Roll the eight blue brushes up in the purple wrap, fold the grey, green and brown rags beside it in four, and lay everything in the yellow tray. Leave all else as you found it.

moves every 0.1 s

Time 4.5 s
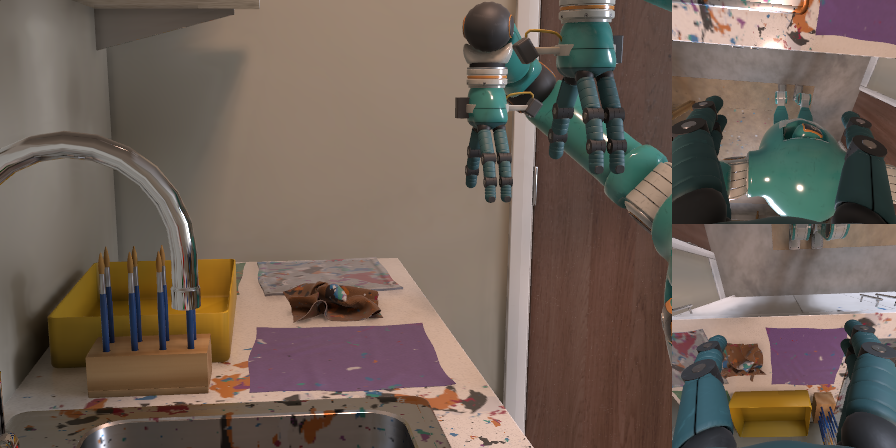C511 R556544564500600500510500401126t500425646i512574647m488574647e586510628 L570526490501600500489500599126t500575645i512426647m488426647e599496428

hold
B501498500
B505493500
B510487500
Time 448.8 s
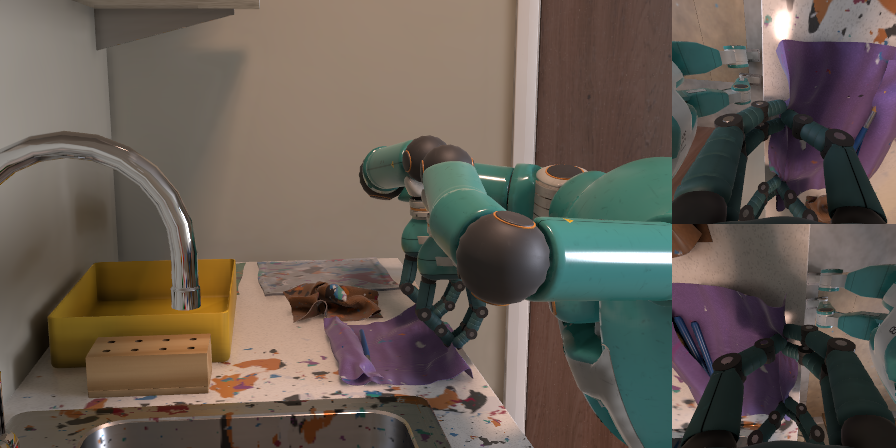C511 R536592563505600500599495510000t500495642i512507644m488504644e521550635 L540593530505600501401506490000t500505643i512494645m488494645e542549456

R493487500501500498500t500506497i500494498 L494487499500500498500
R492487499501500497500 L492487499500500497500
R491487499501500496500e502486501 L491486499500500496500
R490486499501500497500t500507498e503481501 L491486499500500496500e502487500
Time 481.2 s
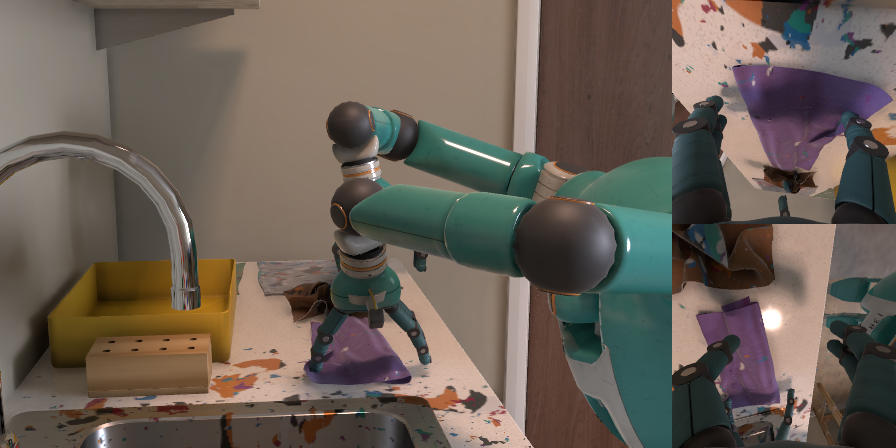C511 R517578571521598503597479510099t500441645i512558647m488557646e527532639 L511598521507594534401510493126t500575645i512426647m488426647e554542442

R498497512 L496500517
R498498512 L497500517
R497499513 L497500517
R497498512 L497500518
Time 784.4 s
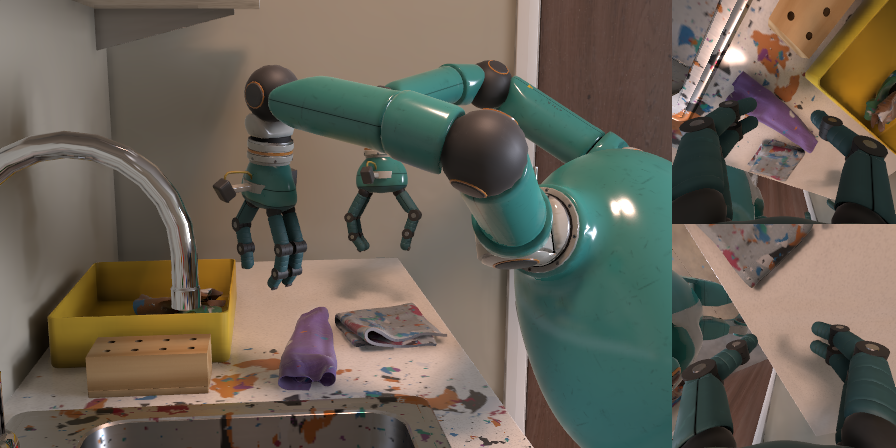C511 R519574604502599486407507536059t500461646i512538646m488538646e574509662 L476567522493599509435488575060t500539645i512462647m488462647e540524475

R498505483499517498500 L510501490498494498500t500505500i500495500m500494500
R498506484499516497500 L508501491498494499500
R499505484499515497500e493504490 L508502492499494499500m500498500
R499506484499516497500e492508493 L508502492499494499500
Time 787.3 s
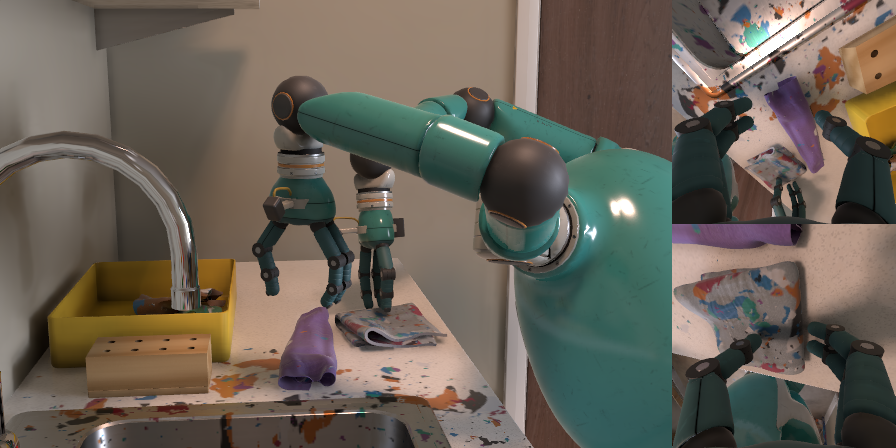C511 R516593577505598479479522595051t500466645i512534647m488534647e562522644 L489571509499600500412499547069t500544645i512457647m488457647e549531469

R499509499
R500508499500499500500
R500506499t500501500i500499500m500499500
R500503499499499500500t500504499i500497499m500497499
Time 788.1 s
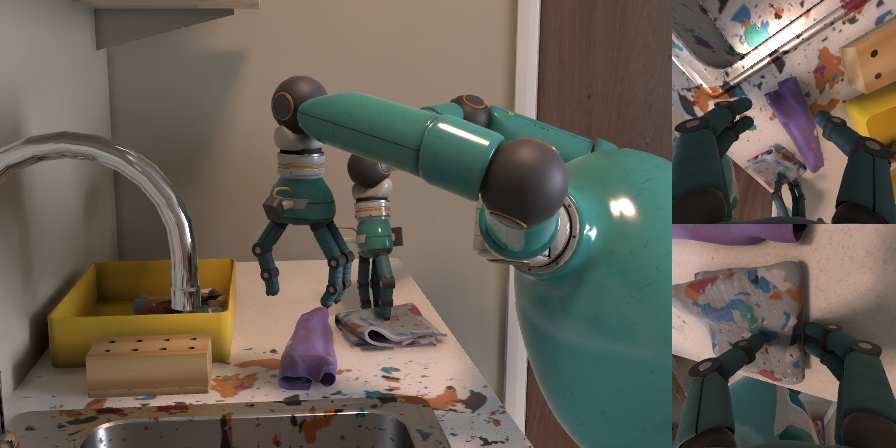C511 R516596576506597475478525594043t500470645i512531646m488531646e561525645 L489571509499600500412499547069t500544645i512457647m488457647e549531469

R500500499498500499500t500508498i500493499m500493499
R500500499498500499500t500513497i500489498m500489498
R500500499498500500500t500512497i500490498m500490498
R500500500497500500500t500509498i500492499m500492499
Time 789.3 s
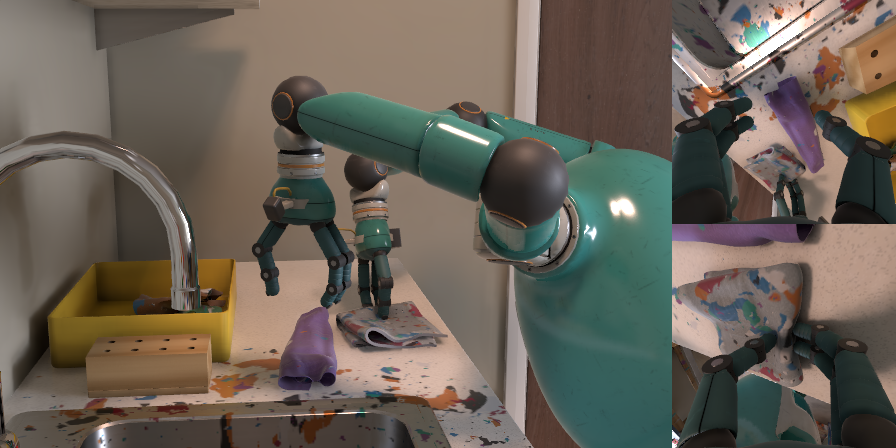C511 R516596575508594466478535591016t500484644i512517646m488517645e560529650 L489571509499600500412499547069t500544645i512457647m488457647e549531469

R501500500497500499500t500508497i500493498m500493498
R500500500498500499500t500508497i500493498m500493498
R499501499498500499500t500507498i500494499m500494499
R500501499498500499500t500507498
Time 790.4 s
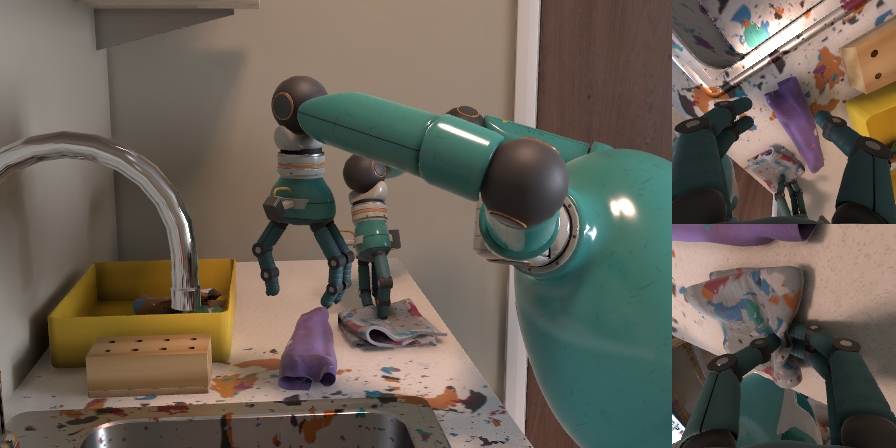C511 R516596575509592461479540589005t500489644i512511645m488511645e560531652 L489571509499600500412499547069t500544645i512457647m488457647e549531469

Rt500509496m500493498
Ri500493498
Rt500510496
Ri500493497m500493497
hold
Rm500492497
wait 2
R500498499
R500495498
R501493498
R501492498501500500500e502492496
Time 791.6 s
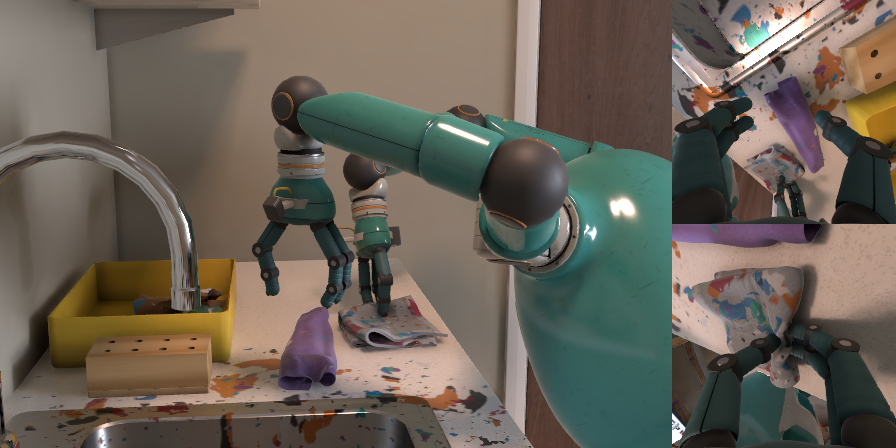C511 R516595574509592461479540589005t500489644i512511645m488511645e560530652 L489571509500600500412499547069t500544645i512457647m488457647e549531469

R500490498e502490494
R500489497501500500500e502492495
R500489497501500500500
R500489497501500500500
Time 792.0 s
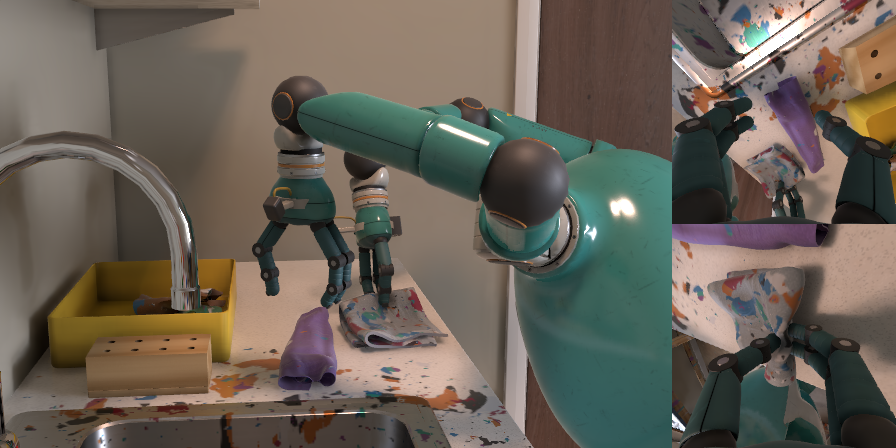C511 R517590573509592463479539590005t500489644i512511645m488511645e561527649 L489571509500600500412499547069t500544645i512457647m488457647e549531469

R500488497501500500500
R501488497501500500500
R500488497501500501500
R500488497502500501500
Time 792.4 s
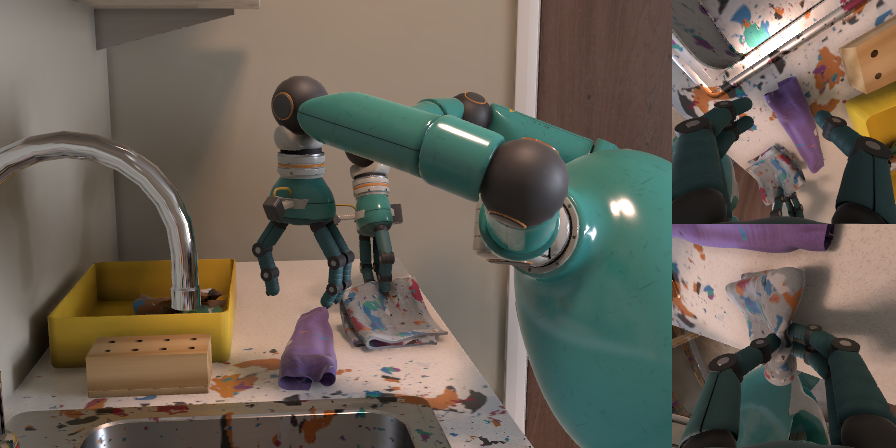C511 R517585572509593464479537590005t500489644i512511645m488511645e562524648 L489571509499600500412499547069t500544645i512457647m488457647e549531469

R500487497
R499487497501500500500
R499486497501500500500i500492497
R499486496501500500500
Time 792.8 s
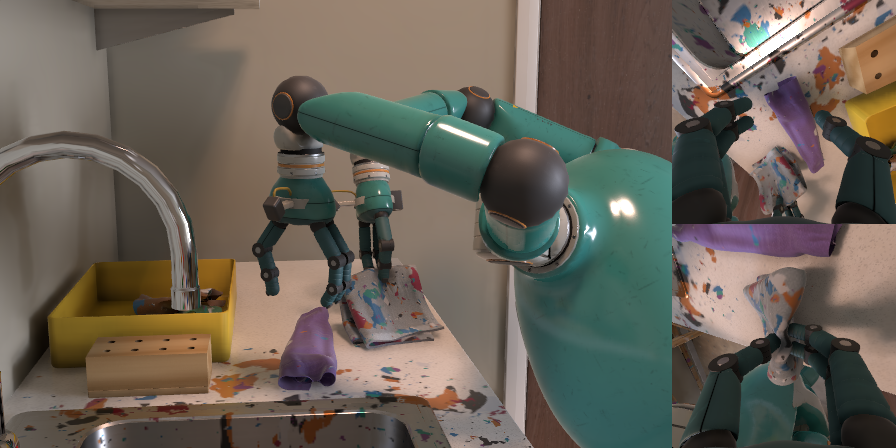C511 R516579571508594466478535591005t500489644i512511645m488511645e562521645 L489571509500600500412499547069t500544645i512457647m488457647e549531469

R499486497502500500500
R499486497e499499493
R499486497501500501500e499500495
R498487498
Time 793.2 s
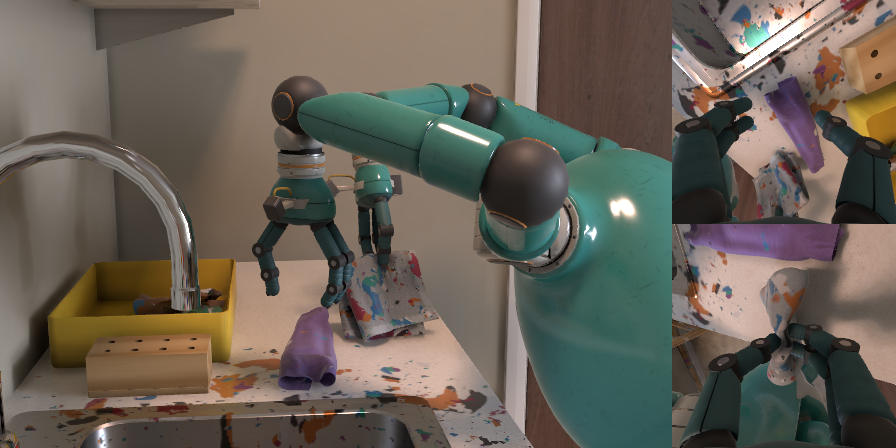C511 R516573569508594468478533592005t500489644i512511646m488511646e563520642 L489571509500600500412499547069t500544645i512457647m488457647e549531469

R496486499501500500500 L500500500
R494486500502500500500
R493486501
R492486501
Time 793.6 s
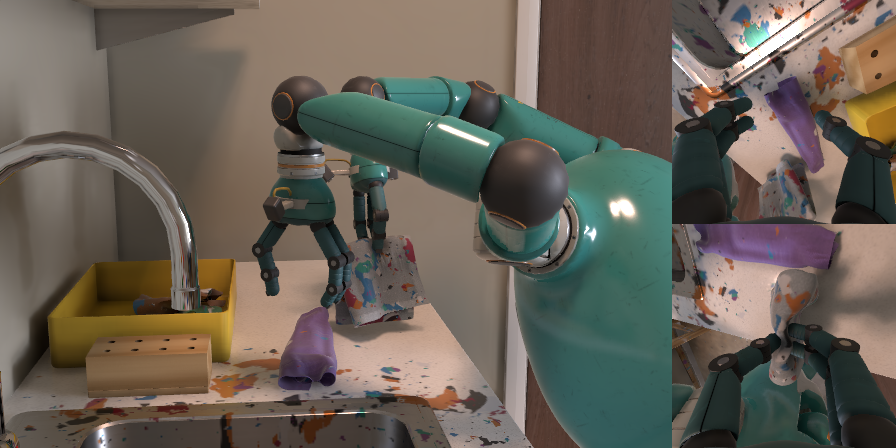C511 R514566569507595470478531593005t500489644i512511646m488511646e563519638 L489571509499600500412499547069t500544645i512457647m488457647e549531469

R491486501501500501500e497503489
R490486501
R490487501501500500500
R491488501501500500500
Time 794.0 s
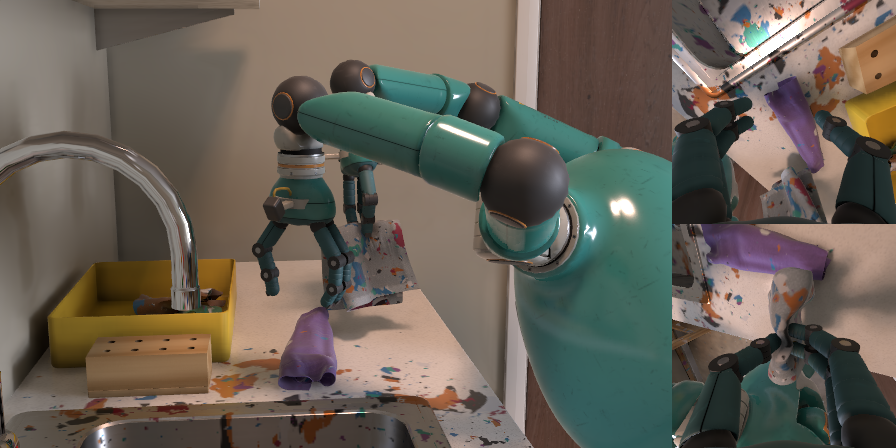C511 R510560570507595471478530593005t500489644i512511646m488511646e563520632 L489571509499600500412499547069t500544645i512457647m488457647e549531469

R493490501
R495492501
R497496501
R499499500
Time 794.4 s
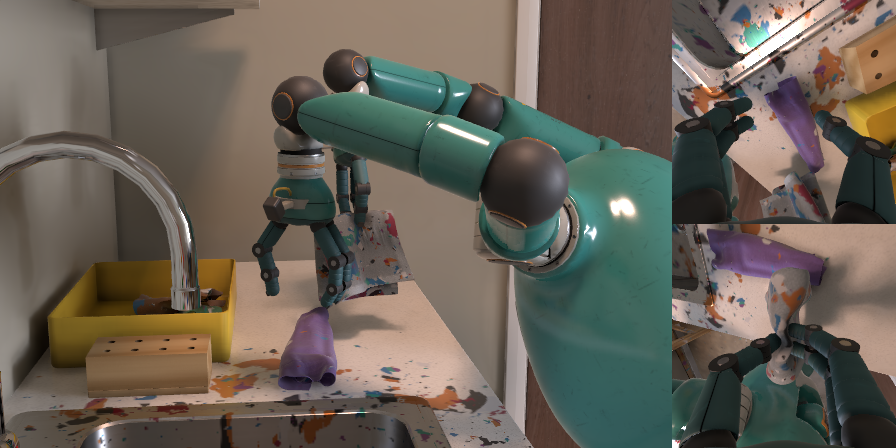C511 R507557570507596471478529593005t500489644i512511646m488511646e563520628 L489571509499600500412499547069t500544645i512457647m488457647e549531469

R500500500501500500500
hold
hold
hold
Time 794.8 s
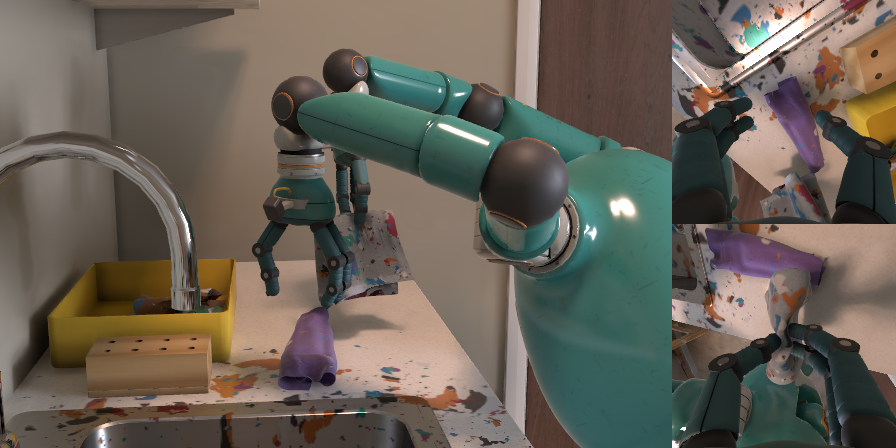C511 R507557570507596472478529593005t500489644i512511646m488511646e563520627 L489571509499600500412499547069t500544645i512457647m488457647e549531469

hold
hold
hold
hold
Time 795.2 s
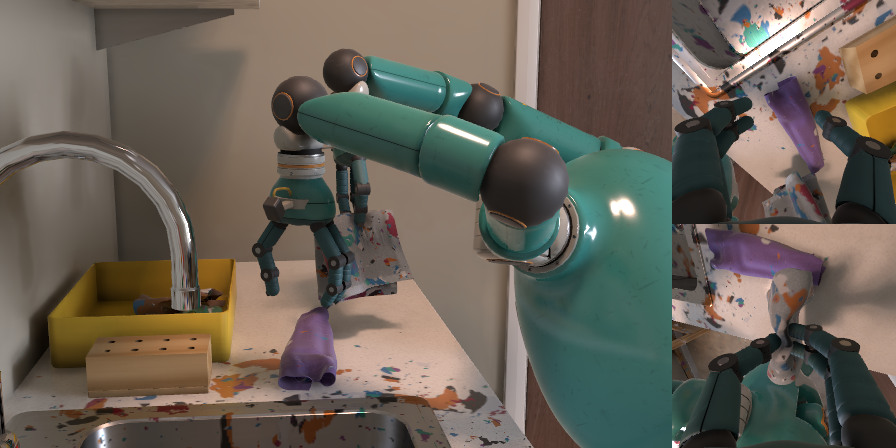C511 R507557570507596472478529593005t500489644i512511646m488511646e563520627 L489571509499600500412499547069t500544645i512457647m488457647e549531469

hold
hold
hold
hold
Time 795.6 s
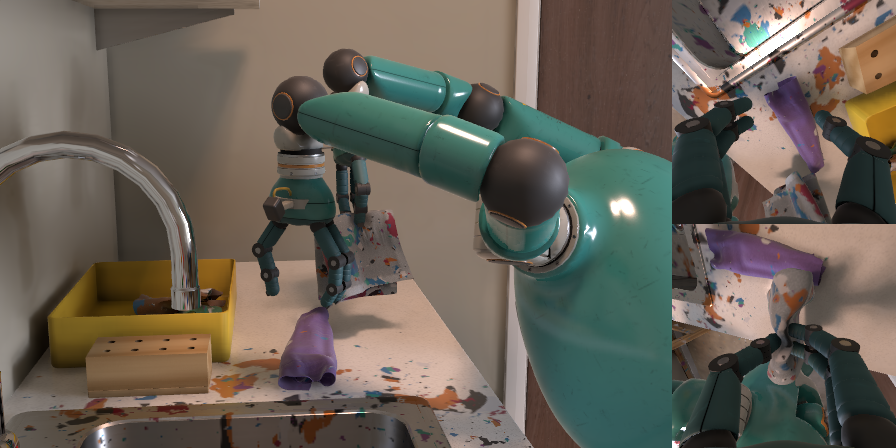C511 R507557570507596472478529593005t500489644i512511646m488511646e563520627 L489571509499600500412499547069t500544645i512457647m488457647e549531469

hold
hold
hold
hold
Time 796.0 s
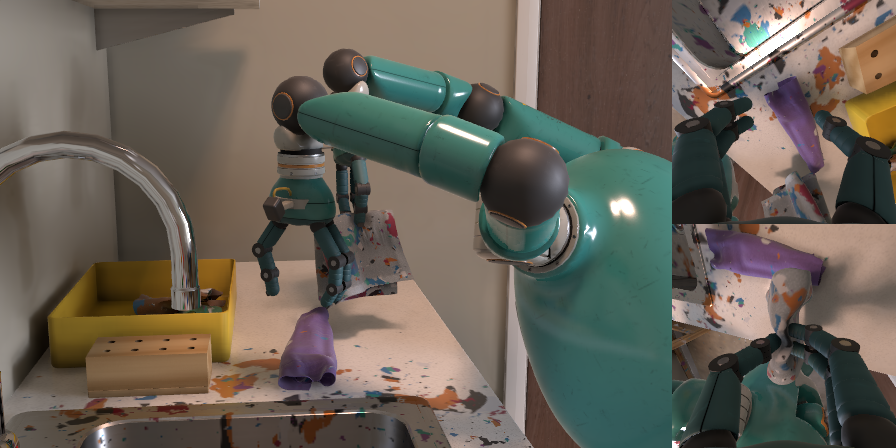C511 R507557570507596472478529593005t500489644i512511646m488511646e563520627 L489571509499600500412499547069t500544645i512457647m488457647e549531469

L500500501 B500500501
R500500501 L499500502 B500500502
R500500503500501500500 L499500503 B500500503
R500500504 L498500504500501500500 B501500504
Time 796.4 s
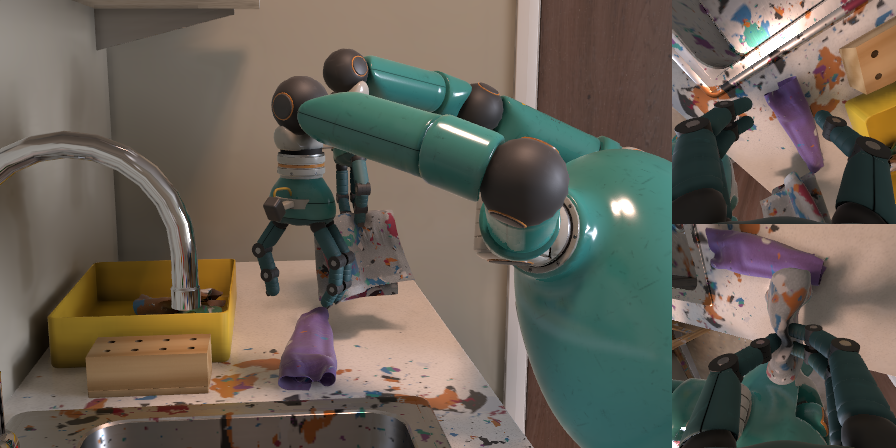C511 R507557570507596472478529593005t500489644i512511646m488511646e563519628 L489571509500600500411499546069t500544645i512457647m488457647e549531469

R500500504500501500500 L498500506 B501500506
R500500505500501500500 L497500507500502500500 B501501507
R501500506500502500500 L497500507 B501501508
R501500507500502500500 L497500507500502500500 B501501510
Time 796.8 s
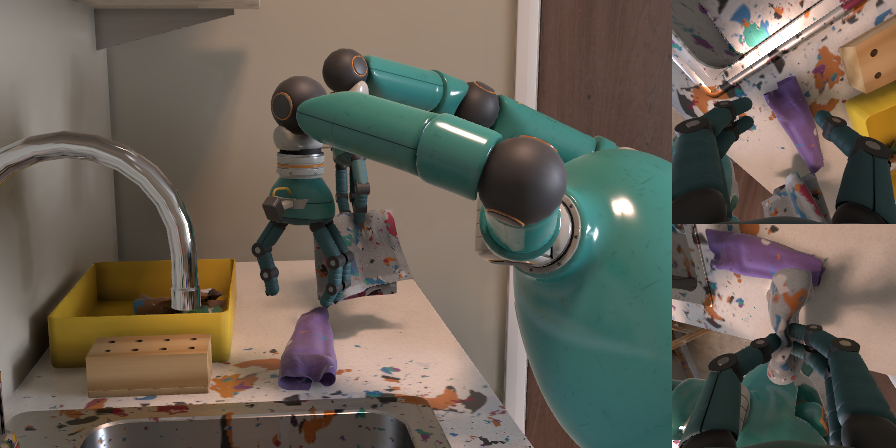C511 R507557570507596472478529593005t500489644i512511646m488511646e561519630 L489571509500600500411499546069t500544645i512457647m488457647e549530468

R501500508500502500500 L497500509500502500500 B501500511
R501500509500502500500 L496500511500502500500 B501500512
R501500510500503500500 L496500511500503500500 B501501513
R501499510500503500500 L495500512500503500500 B501501514
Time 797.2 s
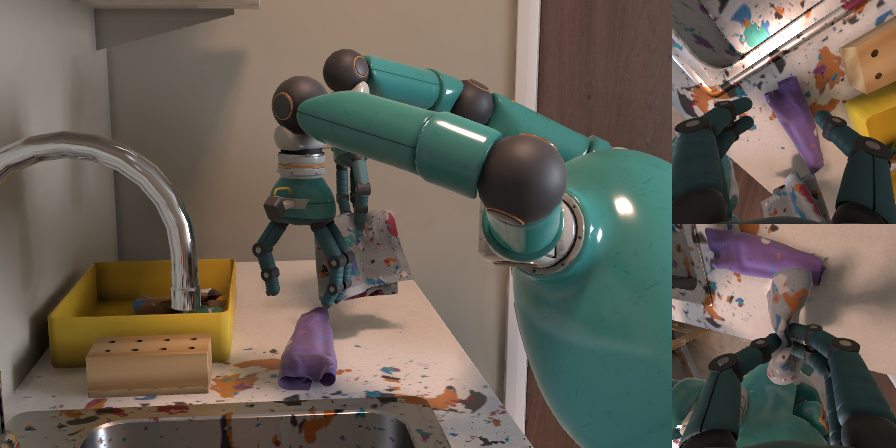C511 R507557571507596472478529593005t500489644i512511646m488511646e559518633 L489571509499600500411500546069t500544645i512457647m488457647e548530467

R501500510500503500500 L495500512500503500500 B502501515
R502500512500503500500 L495500514500503500500 B502501515
R502500513500503500500 L494500515500503500500 B502501516
R502500512500503500500 L494500515500504500500 B502501518
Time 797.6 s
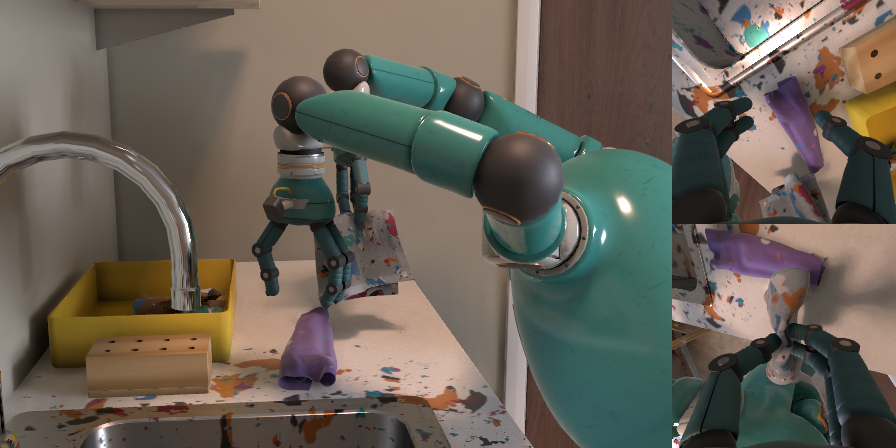C511 R507557571507596472478529593005t500489644i512511646m488511646e555517637 L489571509500600500411500546069t500544645i512457647m488457647e547529465

R501499513500504500500 L494500516500504500500 B502501519
R501499514500504500500 L494500517501504500500 B502501519
R502500515500504500500e504495517 L493500518501504500500 B502501520
R502500515500504500500e504494516 L493500518500504500500 B502501521
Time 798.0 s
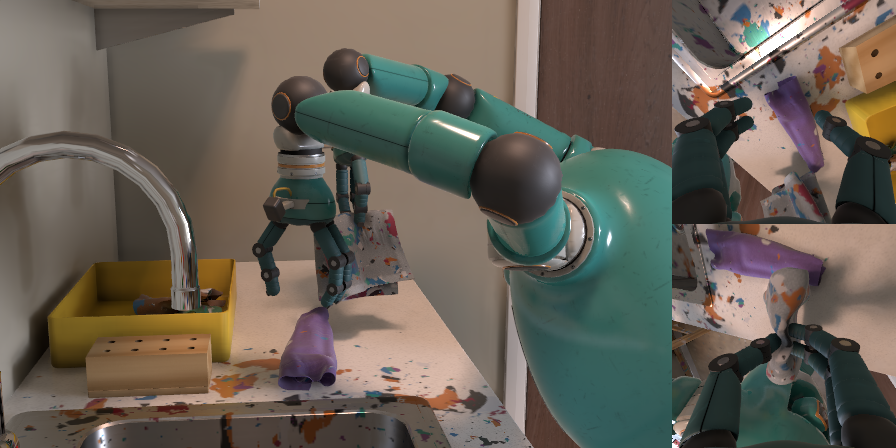C511 R507557570507596472478529593005t500489644i512511646m488511646e552515641 L489571509500600501411499547069t500544645i512457647m488457647e546529463

R502500515500504500500 L493500518500504500500 B502501522
R502500516500504499500 L493500518500504500500 B502501522
R502500517500505499500 L492500519500504500500 B503501523
R502500517500505500500 L492500520500504500500 B503502523
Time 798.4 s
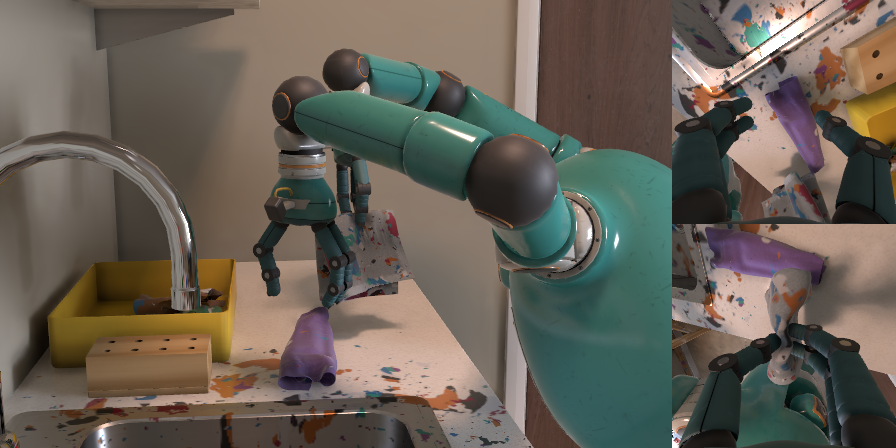C511 R508557570507596472478529593005t500489644i512511646m488511646e547514645 L489571509500600500411499546069t500544645i512457647m488457647e544530461

R502500517500504500500 L492500521500505500500 B502502523
R502500516500504500500 L492500520500505500500 B502501524
R503499517500505500500 L493500520500505500500 B503501524
R502499518500505500500 L493500521500505500500 B503501524
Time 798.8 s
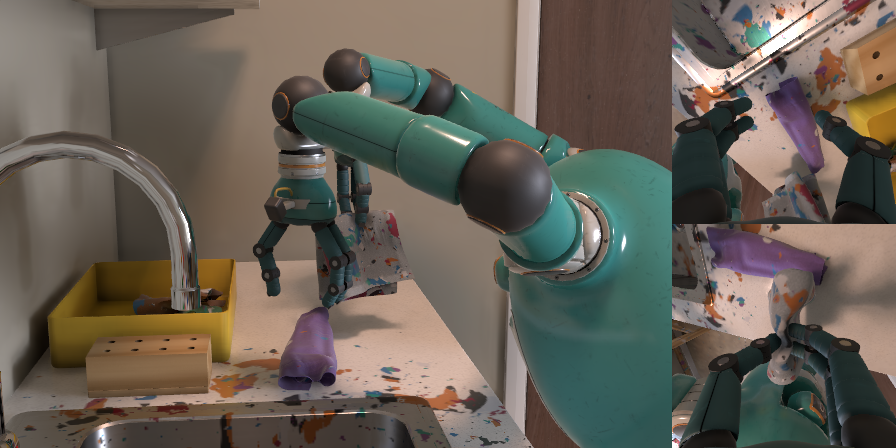C511 R508557570507596472478529593005t500489644i512511646m488511646e543513648 L489571508500600500411500546069t500544645i512457647m488457647e542531459

R501500518500505500500 L491500522500505500500 B502501524
R502500517500505500500e507495518 L491500521500505500500 B502502525
R503500518500505500500 L493500521500505500500 B503502525
R503500517500505500500 L492500521500504500500 B503501525
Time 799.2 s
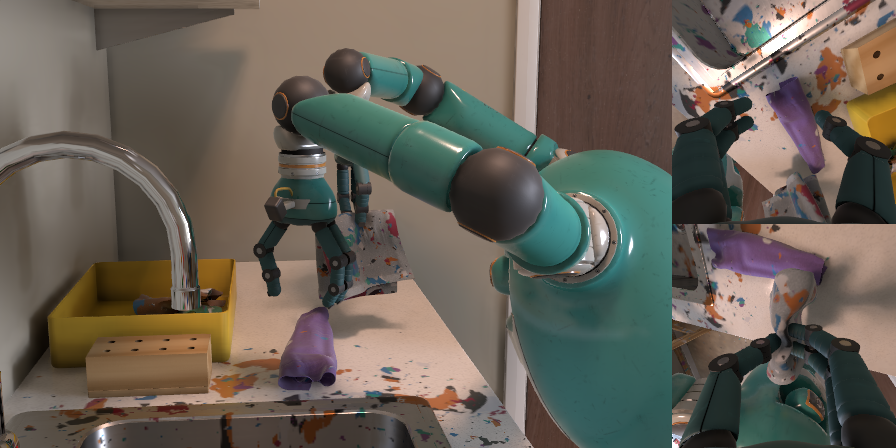C511 R508557570507596472478529593005t500489644i512511646m488511646e538511651 L489571508500600500411500546069t500544645i512457647m488457647e540533457

R502500518500504499500 L491500521500504500500 B503501524
R502500518500504499500 L492500521500505500500 B503501524
R502500517500505500500 L493500520500505500500 B502502524
R502500517501505500500 L492500520500505500500e482500510 B502502524
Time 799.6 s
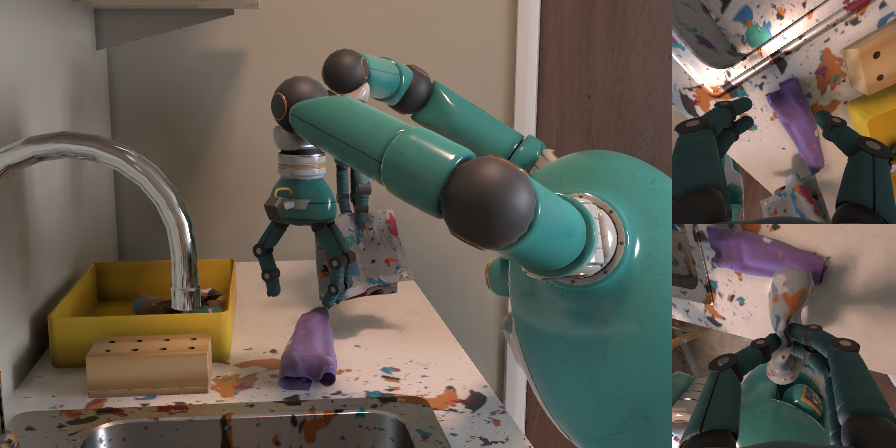C511 R507557570507596472478529593005t500489644i512511646m488511646e533511654 L489571508500600500411500546069t500544645i512457647m488457647e538534456

R502499516501504500500 L492500520501505500500 B502501524
R502499516500504500500 L492500520500504500500 B503501523
R502500517500505500500 L493500520500504500500 B503501522
R501500516500505500500 L492500519500504500500 B502501522
